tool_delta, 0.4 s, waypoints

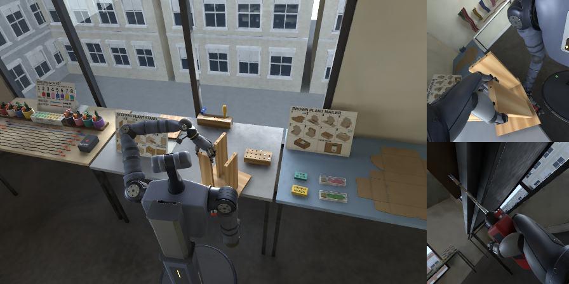R -170 1598 1110, -100 -8 2, 4 -27 96, 0, tips 24 33 125, 21 47 113, 6 33 95, -8 32 95, -26 44 104. L -138 1137 1123, 0 100 0, -90 0 44, 65, tips 10 -6 125, 24 -100 126, 4 -71 123, -13 -90 121, -28 -92 108. Base. Camera 2225, -5 67 74, 100 8 0

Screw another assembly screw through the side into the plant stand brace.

R500500500501499500500t497520495i498485491m501493483r502493490l509492494 L500500505500500500485t506444487i497534503m500500500r500500500l500500500 B500500500
